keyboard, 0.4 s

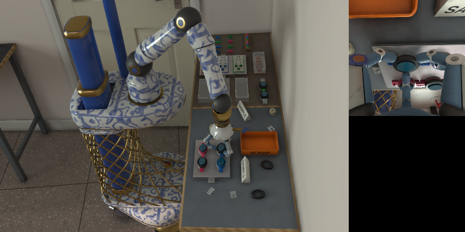R 63 1252 1167, -3 100 -1, -59 -2 -80, 43, tips 0 -31 133, 25 13 132, -26 13 132. Base. Camera 2035, -7 67 74, 99 11 0

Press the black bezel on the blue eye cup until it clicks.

> r7 z4 thumb 0 -1 0 index 2 1 0 middle -2 0 0
